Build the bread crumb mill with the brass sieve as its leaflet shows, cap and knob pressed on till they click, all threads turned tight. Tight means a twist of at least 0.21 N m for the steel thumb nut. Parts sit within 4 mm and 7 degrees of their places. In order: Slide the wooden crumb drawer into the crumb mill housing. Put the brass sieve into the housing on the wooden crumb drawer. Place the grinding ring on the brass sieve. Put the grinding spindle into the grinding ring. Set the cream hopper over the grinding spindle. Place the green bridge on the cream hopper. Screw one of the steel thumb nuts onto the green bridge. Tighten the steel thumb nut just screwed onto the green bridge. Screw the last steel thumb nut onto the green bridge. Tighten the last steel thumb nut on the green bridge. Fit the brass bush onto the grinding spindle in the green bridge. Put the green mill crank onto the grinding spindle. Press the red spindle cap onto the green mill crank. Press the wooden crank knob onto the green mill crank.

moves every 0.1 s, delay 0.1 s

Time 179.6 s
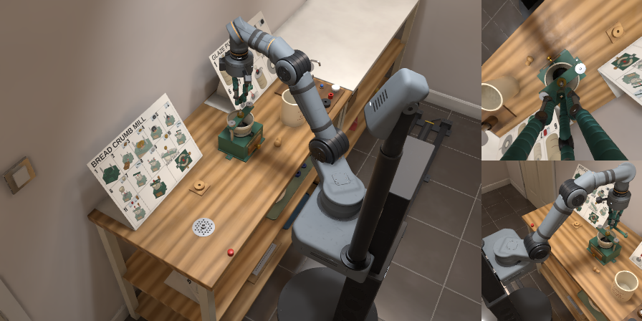C548 R496799598500600500454500411022e540731558

R502512493499504499500
R502515494499504500500e506502501
R501515496
R501513499
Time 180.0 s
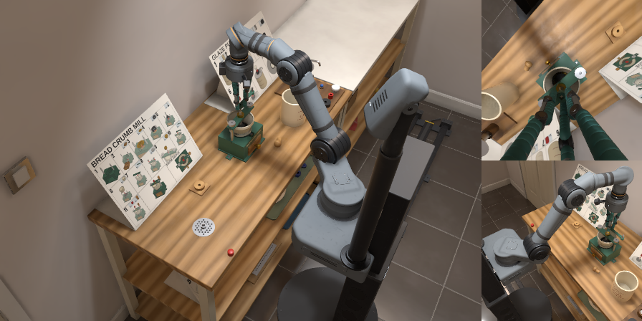C548 R497805595501600498448499415022e541732558

R500512500
R500512499
R500509500
R500507500
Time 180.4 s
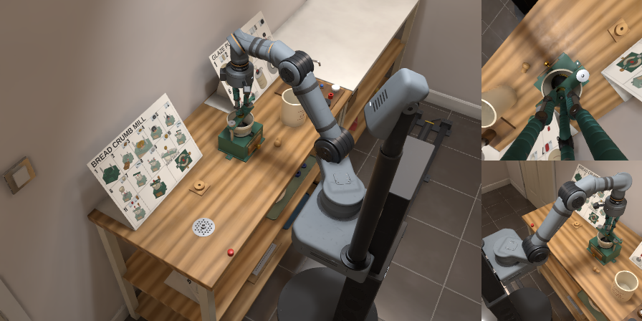C548 R497810595501600498448499415022e542733558

hold
hold
R500502500499500500515
hold
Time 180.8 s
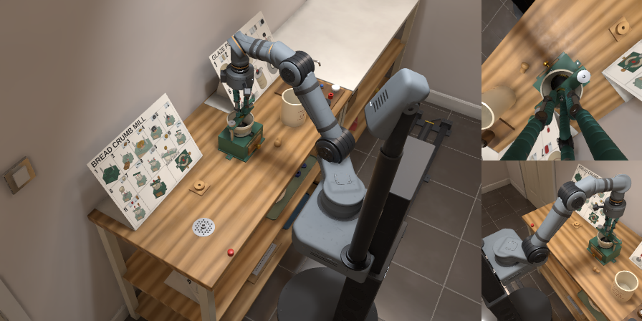C548 R497811595500600498448498415022e542733558

hold
hold
hold
hold
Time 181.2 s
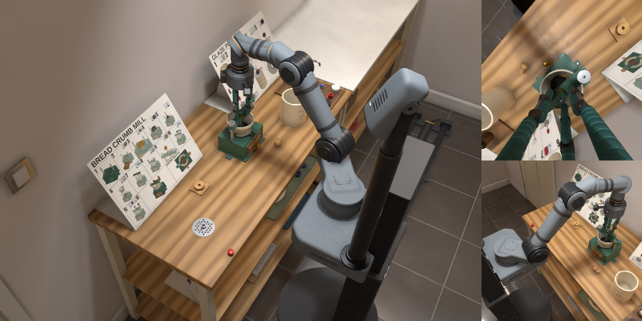C548 R497812595500600497448498415037e542733558

R500499500
R500495500
R500489499
R500480496
